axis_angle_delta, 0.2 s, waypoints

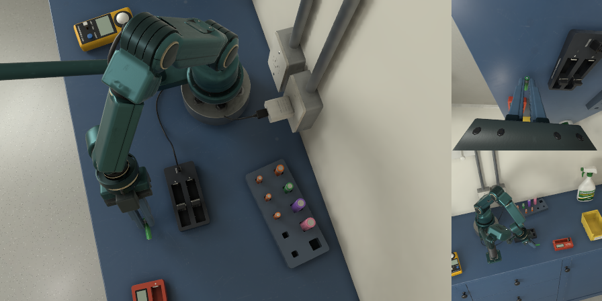R 235 -210 882, 42 2 -91, 3 100 3, 9. Camera 373 -89 1701, -27 8 -96, 28 96 0

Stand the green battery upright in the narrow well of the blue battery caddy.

position: 0.4 0.4 3.1; rotation: 0.66 0.38 -0.65 9.8; gripper: 0.0
